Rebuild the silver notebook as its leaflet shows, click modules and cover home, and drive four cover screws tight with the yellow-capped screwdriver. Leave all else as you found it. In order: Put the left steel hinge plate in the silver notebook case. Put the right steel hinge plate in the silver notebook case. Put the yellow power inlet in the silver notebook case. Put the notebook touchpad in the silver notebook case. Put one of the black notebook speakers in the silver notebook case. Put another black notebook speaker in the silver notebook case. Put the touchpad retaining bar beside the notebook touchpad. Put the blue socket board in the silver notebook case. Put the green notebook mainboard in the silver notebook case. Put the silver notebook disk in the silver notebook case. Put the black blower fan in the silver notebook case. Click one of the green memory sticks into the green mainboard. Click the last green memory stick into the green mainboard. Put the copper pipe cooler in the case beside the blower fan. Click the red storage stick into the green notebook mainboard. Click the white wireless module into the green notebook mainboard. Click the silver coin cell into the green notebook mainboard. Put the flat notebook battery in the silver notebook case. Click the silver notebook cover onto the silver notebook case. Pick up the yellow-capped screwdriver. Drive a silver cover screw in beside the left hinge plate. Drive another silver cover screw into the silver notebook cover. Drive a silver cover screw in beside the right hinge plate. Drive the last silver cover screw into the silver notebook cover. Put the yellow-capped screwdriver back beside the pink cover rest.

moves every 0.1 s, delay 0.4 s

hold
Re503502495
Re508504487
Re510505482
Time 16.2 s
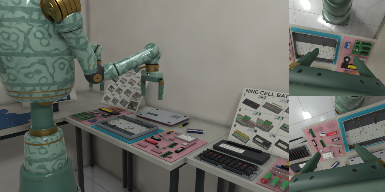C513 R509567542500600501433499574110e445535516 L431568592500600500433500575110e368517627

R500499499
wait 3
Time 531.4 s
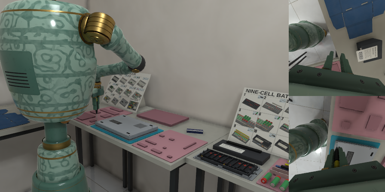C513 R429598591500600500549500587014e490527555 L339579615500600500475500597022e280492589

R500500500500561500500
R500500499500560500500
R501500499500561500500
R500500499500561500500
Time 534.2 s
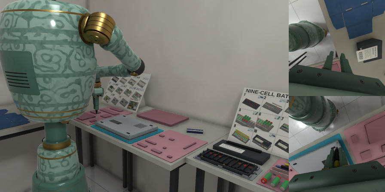C513 R429598591501600500447500585014e489531553 L339579615500600500475500597022e280492589

R500497499500442500500
R500497499499440499500
R501498500499439499500
R501499500500439500500
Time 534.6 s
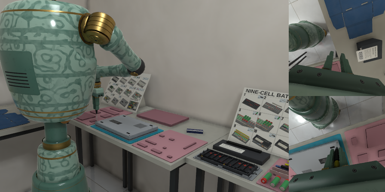C513 R429598591500600500415500553014e490530553 L339579615500600500475500597022e280492589

R501500500500439500500
R501500499500439500500
R501500500499439499500e500501499
R501500500499439499500
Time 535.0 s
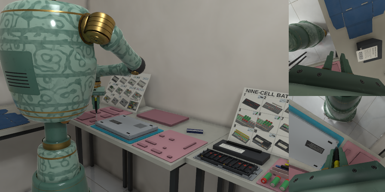C513 R429597591500600501405500468014e490529553 L339579615500600500475500597022e280492589

R500500500500439499500
R500499500500443500500
R500499500500464500500
R500500500500486500500
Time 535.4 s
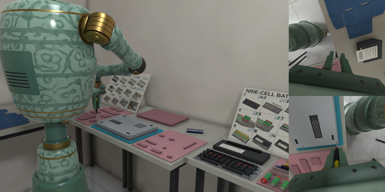C513 R430597591500600500455500411014e490529553 L339579615500600500475500597022e280492589

hold
hold
hold
hold
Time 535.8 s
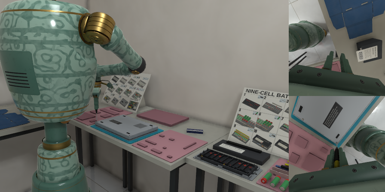C513 R430597591500600500509500400014e490528553 L339579615500600500475500597022e280492589

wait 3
R500499500500475500500
R500500501500450500500
R500500501500440499500
R500500500500440499500
R500500500500439500500
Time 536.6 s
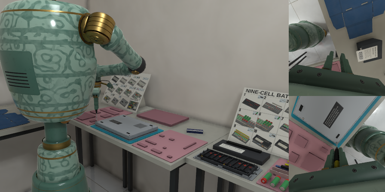C513 R430597591500600500532500405014e490528554 L339579615500600500476500597022e280492589

R500500500500439500500
R500500500500439500500
R499500499500439500500e499502499
R499500499500440500500
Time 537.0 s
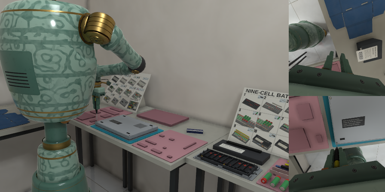C513 R430598591500600500594500465013e490528554 L339579615500600500475500597022e280492589

R500500499500440500500
R500500500500439500500
R500501500500447500500
R500501500499489500500
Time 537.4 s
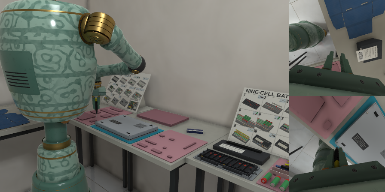C513 R429598591500600500587500550013e490528554 L339579615500600500475500597022e280492589

R500500500499533500500
R500500500500556500500
R501500500500560500500
R501500500500560499500
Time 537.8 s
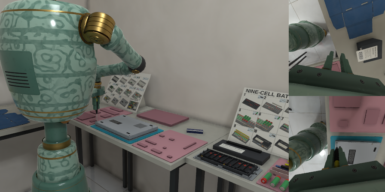C513 R429598591499600500553501585013e490527554 L339579615500600500475500597022e280492589

R501500500501560499500
R500500499501560499500
R500500499501561500500e500504497
R500500499501561501500
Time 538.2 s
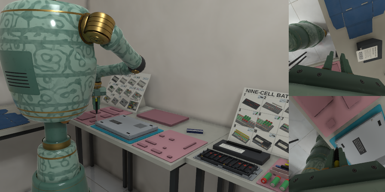C513 R429598592500600499600500506013e490527554 L340579615500600500476500597022e280492589

R500500499501561501500
R500500499501561501500
R500500499500561501500
R500500499500561501500
